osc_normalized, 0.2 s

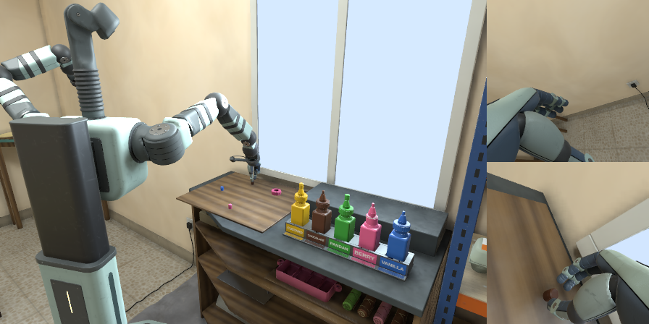R 635 -332 38, 0 0 -100, 100 5 0, 21, tips 12 22 104, 20 55 106, 5 56 106, -8 34 55. L 440 331 394, 0 0 -100, -99 -17 0, 81, tips 13 10 103, 18 -89 104, 3 -89 105, -11 -90 102. Base. Camera -721 -682 593, 91 26 -32, 27 -96 -2

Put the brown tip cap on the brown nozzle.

[0.000, -0.001, -0.050, 0.000, 0.000, 0.000, 0.68, 0.001, 0.011, 0.000, 0.000, -0.021, 0.001, 0.000, -0.018, 0.000, 0.000, 0.000, 0.000, 0.000, 0.000, 0.000, 0.000, 0.000, 0.000, -1.00, 0.000, 0.000, 0.000, 0.000, 0.000, 0.000, 0.000, 0.000, 0.000, 0.000, 0.000, 0.000, 0.000, 0.000, 0.000]
